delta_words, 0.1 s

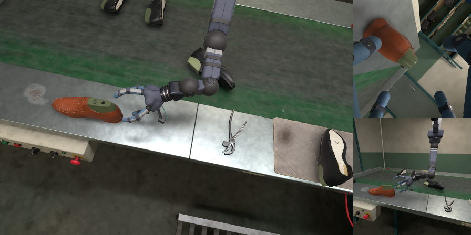R -129 702 391, -91 40 -11, -41 -91 8, 113, tips 0 -64 146, 64 0 147, 0 64 147, -64 0 147. Base. Camera 1551, 8 89 44, 100 -9 0

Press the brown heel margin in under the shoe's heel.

R down 21 open 1t500500500i500500500m500500500r500500500 B500500500
